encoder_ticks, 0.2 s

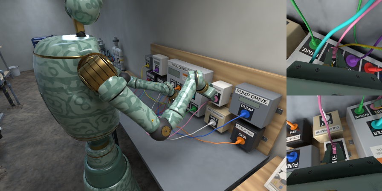R joints 34 20 -16 99 45 -97 47, 604 -260 224, 69 1 -72, -1 100 0, 12. L joints 47 -7 -56 53 16 -60 82, 609 -57 78, 69 -16 -71, -2 97 -23, 13. Torso joints 403. Base. Camera -36 -734 655, 38 79 -48, 89 -46 -6
2439,2277,1869,3179,2560,948,2584,12,2582,1963,1408,2654,2227,1368,2985,13,403,0,0,2048

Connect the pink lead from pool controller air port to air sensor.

2449,2276,1865,3159,2551,970,2573,0,2602,1949,1405,2603,2217,1407,2980,0,403,0,0,2048
